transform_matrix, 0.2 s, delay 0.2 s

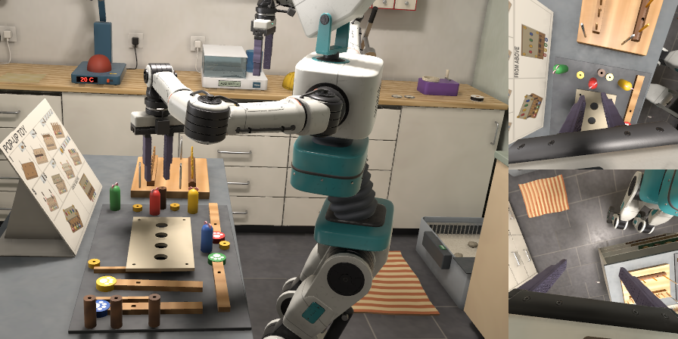R 347 -371 312, 0 0 -100, 0 100 0, 128. L 451 260 129, 1 0 -100, -76 -65 -1, 38. Base. Camera -132 1598 693, 22 -91 -35, -96 -26 7
right matrix: -1.000 0.000 -0.001 0.347 0.000 1.000 0.001 -0.371 0.001 0.001 -1.000 0.312; gripper: 0.128
left matrix: 0.648 -0.762 0.009 0.451 -0.762 -0.648 0.003 0.260 0.003 -0.009 -1.000 0.129; gripper: 0.038
base: 0.000 0.000 0.000

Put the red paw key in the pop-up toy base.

right matrix: -1.000 0.000 -0.001 0.346 0.000 1.000 0.000 -0.371 0.001 0.000 -1.000 0.312
left matrix: 0.461 -0.887 -0.003 0.338 -0.887 -0.461 0.002 0.255 -0.003 0.002 -1.000 0.114
